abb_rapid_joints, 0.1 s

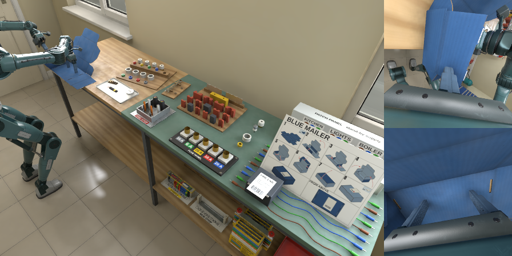R joints 79 8 -90 65 84 -87 58, 511 -9 835, -8 0 -100, -1 -100 0, 99. L joints 73 59 -78 106 117 -58 35, 439 129 943, 0 -72 -69, -2 -69 72, 0. Torso joints 362. Base. Camera -190 -1788 1810, 56 49 -67, 67 -75 1
T_ROB_R: MoveAbsJ [78.6,7.8,-89.7,65.4,84.1,-86.6,58.3], vmax, fine, tool0;
T_ROB_R: g_MoveTo 98.9;
T_ROB_L: MoveAbsJ [73.4,58.9,-78.4,106.4,116.8,-58.4,34.7], vmax, fine, tool0;
T_ROB_L: g_MoveTo 0.0;
Set_torso [362.2];
Set_base [0.0,0.0,0.0];

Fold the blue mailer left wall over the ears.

T_ROB_R: MoveAbsJ [77.5,7.6,-90.3,64.4,84.0,-86.0,57.5], vmax, fine, tool0;
T_ROB_R: g_MoveTo 99.5;
T_ROB_L: MoveAbsJ [73.3,62.4,-77.8,104.3,116.8,-63.6,31.0], vmax, fine, tool0;
Set_torso [361.3];
